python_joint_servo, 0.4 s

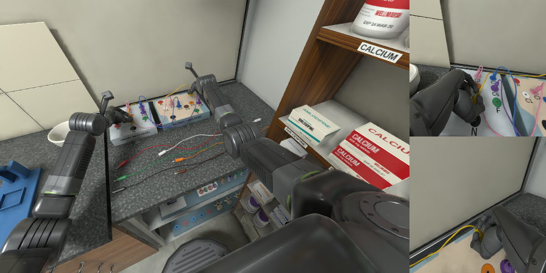R joints 61 4 -3 37 0 -43 62, 787 -234 67, 51 46 -73, 68 -73 1, 2, tips 20 34 107, 19 57 108, 7 44 64, -10 41 57, -21 41 52. L joints 47 14 -31 74 26 -55 65, 677 80 69, 28 -63 -72, -92 -39 -1, 1, tips 19 -34 107, 19 -56 107, 7 -43 65, -10 -40 58, -21 -40 53. Torso joints 342. Base. Camera 69 -29 532, 62 -25 -75, -37 -93 0
right.servo_j([1.063, 0.071, -0.048, 0.649, 0.004, -0.743, 1.083])
right.gripper.move(0.002)
right.move_thumb(0.020, 0.034, 0.107)
right.move_index(0.019, 0.057, 0.108)
right.move_middle(0.007, 0.044, 0.064)
right.move_ring(-0.010, 0.041, 0.057)
right.move_little(-0.021, 0.041, 0.052)
left.servo_j([0.820, 0.240, -0.541, 1.295, 0.450, -0.954, 1.143])
left.gripper.move(0.001)
left.move_thumb(0.019, -0.034, 0.107)
left.move_index(0.019, -0.056, 0.107)
left.move_middle(0.007, -0.043, 0.065)
left.move_ring(-0.010, -0.040, 0.058)
left.move_little(-0.021, -0.040, 0.053)
torso.move(0.342)
base.move(0.000, 0.000, 0.000)

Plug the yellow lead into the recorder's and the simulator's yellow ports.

right.servo_j([1.063, 0.069, -0.047, 0.612, 0.003, -0.718, 1.084])
right.gripper.move(0.000)
right.move_thumb(0.021, 0.059, 0.090)
right.move_index(0.024, 0.034, 0.091)
right.move_middle(0.007, 0.045, 0.063)
right.move_ring(-0.010, 0.043, 0.056)
right.move_little(-0.021, 0.042, 0.051)
left.servo_j([0.810, 0.233, -0.546, 1.270, 0.446, -0.937, 1.137])
left.gripper.move(0.000)
left.move_thumb(0.021, -0.059, 0.089)
left.move_index(0.023, -0.034, 0.091)
left.move_middle(0.007, -0.045, 0.063)
left.move_ring(-0.010, -0.041, 0.057)
left.move_little(-0.021, -0.041, 0.051)
torso.move(0.341)
